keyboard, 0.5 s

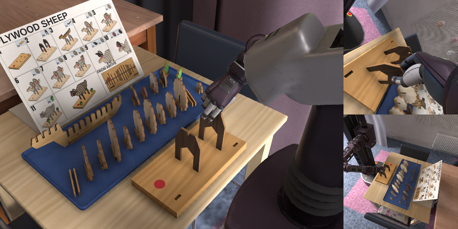R 107 588 688, -31 93 20, -62 -4 -78, 16, tips 18 27 105, 18 56 105, 4 57 105, -8 34 55, -18 33 50. Base. Camera 712, 0 65 76, 100 0 0

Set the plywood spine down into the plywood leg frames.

> a15 r42 s1 k3 e4
